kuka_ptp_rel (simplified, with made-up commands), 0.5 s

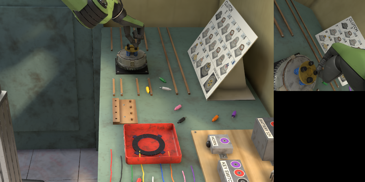R joints -9 43 91 -77 63, 355 -539 110, -23 -18 -96, 50 -86 4, 0, tips 9 44 120, 17 51 122, 7 44 66, -10 42 58. Torso joints 918. Base. Camera -1148 -604 814, 85 3 -53, 5 -100 3

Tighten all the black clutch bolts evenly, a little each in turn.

PTP_REL {A1 12.36, A2 -4.89, A3 -11.58, A4 -20.46, A5 45.52}
SET_thumb({thumb_x -1.1, thumb_y -12.6, thumb_z 6.1})
SET_index({index_x -1.6, index_y 12.0, index_z 5.9})
SET_middle({middle_x 0.1, middle_y 1.2, middle_z -2.6})
SET_ring({ring_x 0.0, ring_y 0.2, ring_z -1.9})
SET_base({forward 0.0, left 0.0, turn_left -0.05})
